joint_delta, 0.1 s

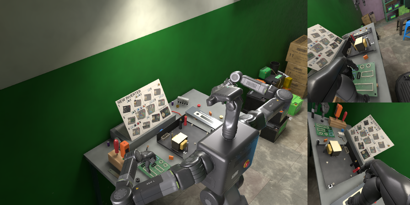R joints 67 99 -58 107 116 -66 -34, 353 -440 274, 0 0 -100, 76 65 0, 49, tips 15 3 124, 15 90 125, 6 44 75, -10 40 66, -22 39 59. L joints 59 67 -76 118 103 -43 -27, 349 156 116, -13 -22 -97, -41 90 -15, 49, tips 15 -3 124, 15 -91 125, 6 -43 74, -10 -40 66, -21 -39 60. Torso joints 362. Base. Camera -497 940 1375, 59 -56 -57, -69 -72 -1

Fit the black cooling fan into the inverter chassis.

R500499500501499500501499t500500500i500500500m500500500r500500500l500500500 L494524518482553436360499t500500500i500500500m500500500r500500500l500500500 B500500500
